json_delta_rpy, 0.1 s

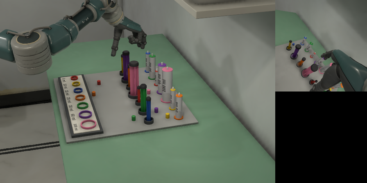R 606 -24 204, -2 3 -100, 82 58 1, 96, tips 15 -12 123, 23 106 124, 6 106 125, -10 40 66, -21 39 60. Camera 590 -1510 805, 3 89 -46, 100 -4 -2

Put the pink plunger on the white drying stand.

{"arm": {"position": {"x": 0.6, "y": 2.6, "z": 0.2}, "rotation": {"roll": -0.5, "pitch": -0.1, "yaw": 0.3}}}
